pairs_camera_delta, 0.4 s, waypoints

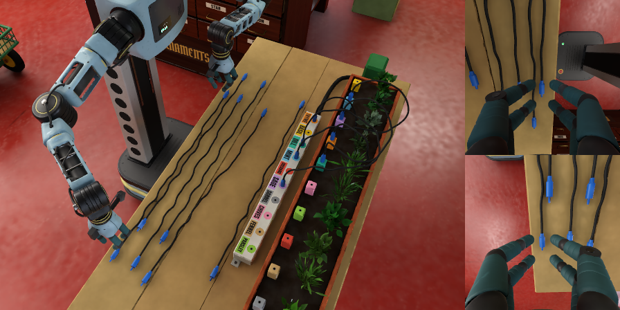R -336 232 1217, 1 58 82, 89 36 -27, 23, tips 18 -20 131, 19 19 131, -19 19 131, -19 -20 131. L -38 -259 1573, 0 60 80, -90 -35 27, 19, tips 18 18 131, 19 -18 131, -19 -18 131, -19 17 131. Base. Camera 1202, 0 -59 -81

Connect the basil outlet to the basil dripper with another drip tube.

R: position x=+0 y=+39 z=+59 rotation rx=+0.2 ry=-0.6 rz=-0.6 grip=+1 thumb thumb_x=+0 thumb_y=+0 thumb_z=+0 index index_x=+0 index_y=+0 index_z=+0 middle middle_x=+0 middle_y=+0 middle_z=+0 ring ring_x=+0 ring_y=+0 ring_z=+0 | L: position x=-2 y=+38 z=+61 rotation rx=+0.0 ry=+0.3 rz=+0.4 grip=+1 index index_x=+0 index_y=+0 index_z=+0 middle middle_x=+0 middle_y=-1 middle_z=+0 ring ring_x=+0 ring_y=+0 ring_z=+0 | base forward=+0 left=+0 turn_left=+0.0
